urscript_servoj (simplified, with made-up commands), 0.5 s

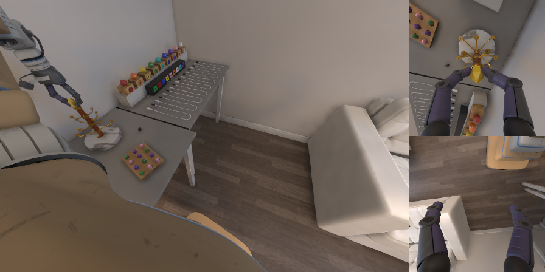R joints -22 139 31 113 -68 39 55, 339 -374 302, 0 0 -100, 0 100 0, 126, tips 0 -74 146, 0 74 147. L joints 156 49 119 66 6 60 51, 191 753 237, -1 0 -100, -46 89 0, 17, tips 0 17 145, 0 -16 145. Torso joints 481. Base. Head 32 50. Camera 85 42 586, 54 34 -77, 53 -85 0
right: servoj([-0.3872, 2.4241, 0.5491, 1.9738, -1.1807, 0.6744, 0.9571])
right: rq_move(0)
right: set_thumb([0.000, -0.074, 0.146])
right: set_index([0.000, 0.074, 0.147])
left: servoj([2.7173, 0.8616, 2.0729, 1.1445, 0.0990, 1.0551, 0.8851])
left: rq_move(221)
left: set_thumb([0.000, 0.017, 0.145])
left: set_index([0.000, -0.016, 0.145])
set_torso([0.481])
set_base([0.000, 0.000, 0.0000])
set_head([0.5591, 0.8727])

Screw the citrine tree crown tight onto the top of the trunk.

right: servoj([-0.3888, 2.4232, 0.5465, 1.9703, -1.1804, 0.6738, 0.9527])
left: servoj([2.6084, 0.8486, 1.9289, 1.0984, 0.5451, 1.0235, 0.1636])
left: rq_move(251)
left: set_thumb([0.000, -0.012, 0.129])
left: set_index([0.000, 0.024, 0.120])
set_base([0.000, 0.000, -0.0006])
set_head([0.5572, 0.8732])
